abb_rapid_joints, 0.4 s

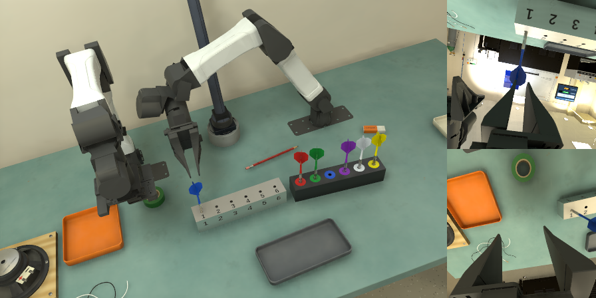R joints 2 -5 99 86 89 3, 263 -290 166, 0 1 -100, 2 100 1, 75. L joints 84 31 76 52 158 68, 246 -137 149, 94 -4 -35, 4 100 -1, 19. Camera 914 -173 869, -70 12 -70, 30 95 -13
T_ROB_R: MoveAbsJ [1.7,-4.8,98.8,85.9,89.3,2.6], vmax, fine, tool0;
T_ROB_R: g_MoveTo 75.0;
T_ROB_L: MoveAbsJ [84.4,30.6,76.1,52.4,158.0,68.0], vmax, fine, tool0;
T_ROB_L: g_MoveTo 19.0;

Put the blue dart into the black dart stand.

T_ROB_L: MoveAbsJ [84.3,32.0,75.1,51.9,158.0,67.6], vmax, fine, tool0;
T_ROB_L: g_MoveTo 18.5;
